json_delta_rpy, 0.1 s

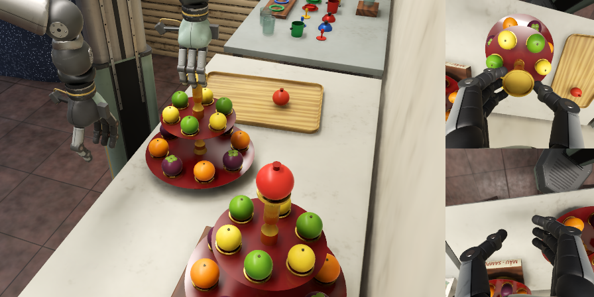R 419 -285 984, -1 0 -100, -54 84 1, 44, tips 0 -31 145, 23 29 146, 0 30 146, -23 29 146. L 424 -1 1086, 0 -1 -100, -67 74 -1, 49, tips 0 31 144, 23 -29 147, 0 -35 147, -23 -27 146. Base. Camera 1198 -473 1585, -63 45 -63, 58 82 0

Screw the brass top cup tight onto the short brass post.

{"left": {"position": {"x": 0.2, "y": 0.1, "z": -0.5}, "rotation": {"roll": 0.3, "pitch": -0.1, "yaw": -11.8}, "grip": 0.27, "thumb": {"thumb_x": 0.0, "thumb_y": -1.0, "thumb_z": 0.1}}}
